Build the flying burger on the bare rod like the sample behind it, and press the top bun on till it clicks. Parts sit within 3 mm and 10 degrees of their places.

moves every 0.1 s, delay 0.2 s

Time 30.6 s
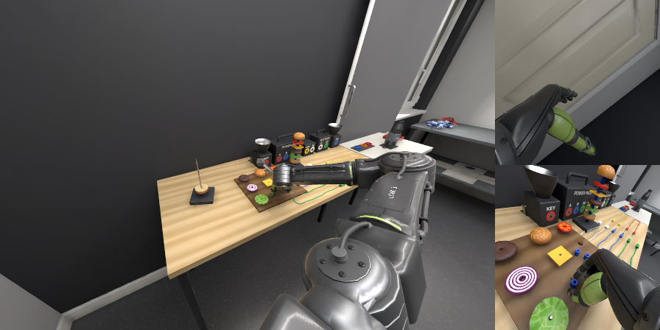C531 R529621395475594522563498577010t515526625i516559626m507543574r490540566l479540559e587550327 L368509242443489581580515559096t515512623i521394624m504394625r487393622l472396602e386586198 E450531

Rt500505500i501494500
Rt500503499i500496499
Rt500504499i500495498m500500498r500500498l500500499
Ri500497498m500500497r500500497l500500498
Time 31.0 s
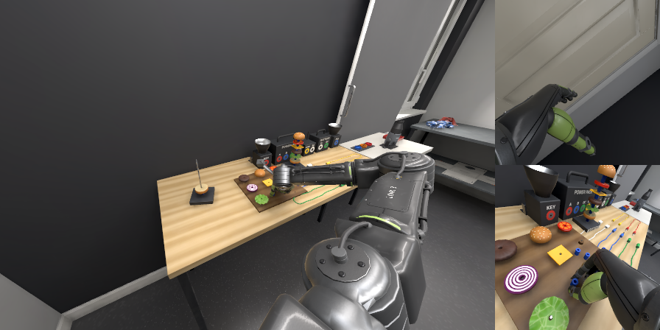C531 R529621395475594523563498577004t515530625i517555627m507543574r490540566l479540559e587550327 L368509242443489581580515559096t515512623i521394624m504394625r487393622l472396602e386586198 E450531

Ri500499499l500500497
Ri500499499m500500498r500501498
hold
R500498499
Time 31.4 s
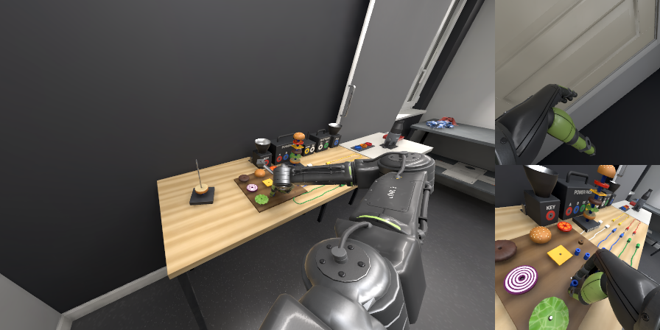C531 R529621395475594523563498577005t515528625i516552626m507543571r490540563l479540557e587550327 L368509242443489581580515559096t515512623i521394624m504394625r487393622l472396602e386586198 E450531

R500491499
R498481499
R491472499500498500500
R481467499500496500500
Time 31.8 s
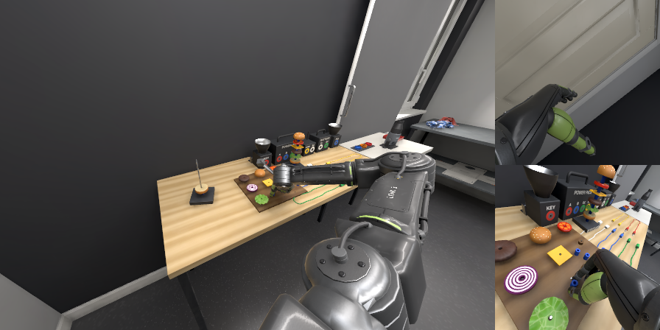C531 R529619395475594522564499577005t515528625i516552626m507543570r490541562l479540556e587550326 L368509242443489581580515558096t515512623i521394624m504394625r487393622l472396602e386586198 E450531

R469467499501494500500
R460471499501493500500
R455474499500491500500
R453475499500490500500
